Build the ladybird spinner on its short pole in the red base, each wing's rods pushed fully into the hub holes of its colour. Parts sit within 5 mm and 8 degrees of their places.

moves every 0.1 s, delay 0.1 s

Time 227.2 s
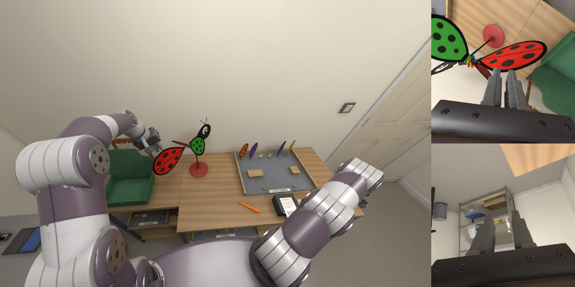C543 R682680332569571486520500598030e603590312 L431624370517593533411529465012e439547285

B470456560
B468452565
B465448569
B463445573
B463443576
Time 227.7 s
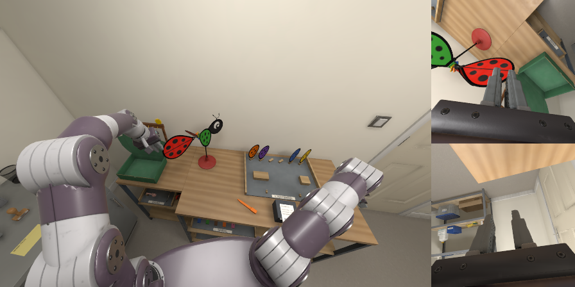C543 R682680332569571486520500598030e602590312 L430624371517593533411529465012e438547288

B462441577
B462441578
B462442578
B463443576
B464445573
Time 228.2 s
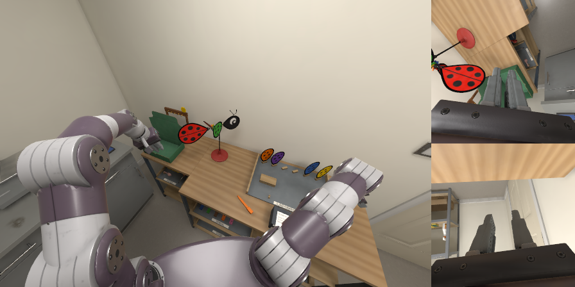C543 R682680332569571486520500598030e603590314 L430624371517593533411529465012e439547285

B465447570
B467451566
B469455561
B472459554
B476465547
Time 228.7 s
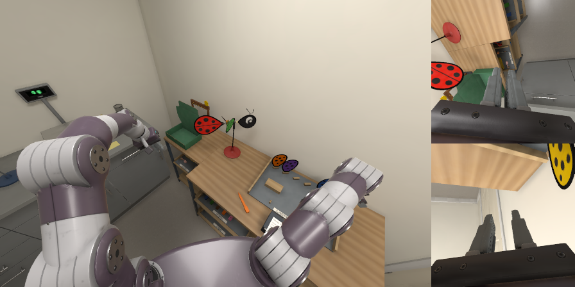C543 R682681332569571486520500598030e601590313 L430624371517593534411529465012e436547289

B480471540
B483476533
B487482524
B492489515
hold
